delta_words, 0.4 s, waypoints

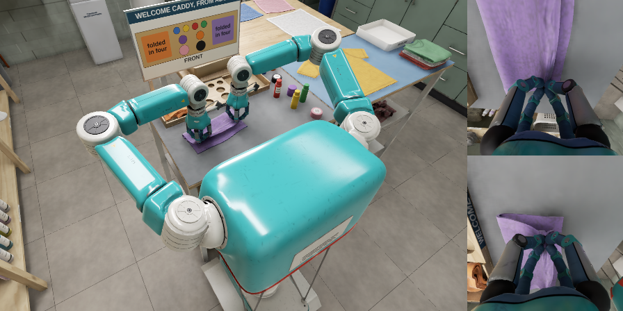R 30 704 762, -1 100 0, -11 0 -99, 6, tips 0 -10 122, 9 0 122, 0 10 122, -10 0 123. L -104 705 653, 2 100 0, 99 -2 -11, 5, tips 0 8 122, 11 0 123, 0 -10 122, -8 0 123. Base. Camera 747, 2 78 63, 100 -2 0

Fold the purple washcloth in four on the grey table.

R right 1 up 2 away 1 open 59t500471501i529500501m500529500r471500500 L right 0 open 50t500526501i523500500m500477501r474500500 B500500500
